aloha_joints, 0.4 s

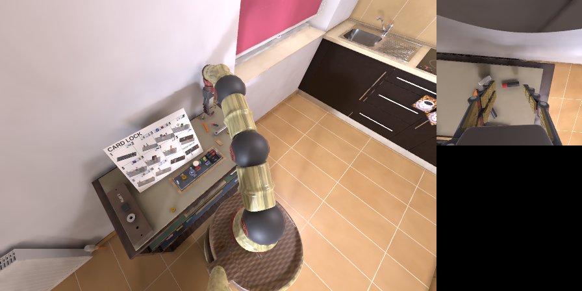R joints 15 56 14 50 0 61 -36, 794 -209 71, -1 1 -100, 34 -94 -1, 66. Torso joints 257. Base. Camera 42 155 905, 47 -26 -84, -49 -87 0
[0.270, 0.973, 0.241, 0.877, 0.008, 1.056, -0.621, 0.50, 0.257, 0.000, 0.000, 0.000]

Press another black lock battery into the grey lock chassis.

[0.271, 0.991, 0.238, 0.861, 0.006, 1.050, -0.708, 0.50, 0.257, 0.000, 0.000, 0.000]
